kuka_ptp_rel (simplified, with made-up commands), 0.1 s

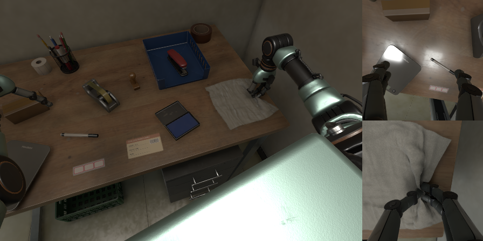R joints 13 51 76 48 -94 86, 447 -572 19, -2 -2 -100, -13 -99 2, 0, tips 0 -8 147, 12 5 148, -12 6 148. L joints 56 0 58 0 -114 90, 656 237 160, 0 0 -100, 0 -100 0, 126, tips 0 75 145, 12 -74 147, -12 -74 147. Torso joints 779. Camera 116 -34 647, 48 -26 -84, -47 -88 0

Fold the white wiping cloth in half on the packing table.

R: PTP_REL {A1 0.01, A2 0.00, A3 0.07, A4 0.01, A5 -0.06, A6 0.05}
R: SET_thumb({thumb_x 0.0, thumb_y 1.1, thumb_z -0.6})
R: SET_index({index_x 0.0, index_y -1.4, index_z -0.6})
